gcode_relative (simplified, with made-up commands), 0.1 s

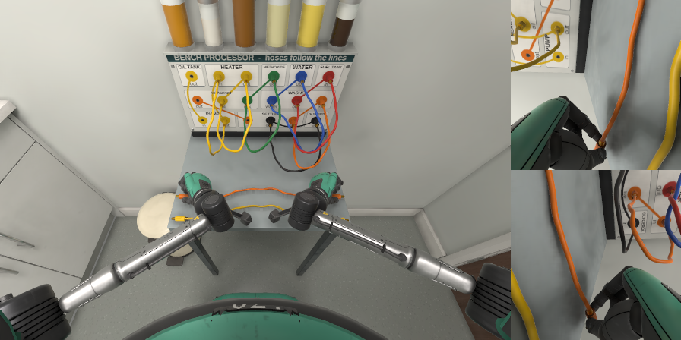R 417 -229 25, 5 -71 -70, 100 -1 8, 0, tips 12 36 124, 16 58 126, 7 44 63, -10 41 57, -21 41 52. L 417 201 24, 8 70 -71, -100 2 -8, 0, tips 12 -35 125, 16 -57 126, 6 -44 64, -10 -41 57, -22 -41 52. Base. Head 0 50. Camera 104 0 577, 59 0 -80, 0 -100 0

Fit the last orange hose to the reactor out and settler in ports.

T1 G91 G1 X-0.3 Y1.6 Z20.3 A0.5 B-0.9 C2.0 S0.0
T1 M100 (thumb) -0.7 -5.4 3.0
T1 M100 (index) -1.9 4.8 2.9
T2 G91 G1 X-0.6 Y-0.9 Z19.7 A-0.1 B-0.4 C-1.9 S0.0
T2 M100 (thumb) -0.8 5.2 2.0
T2 M100 (index) -1.0 -4.9 2.0
T2 M100 (ring) 0.1 -1.0 -0.8
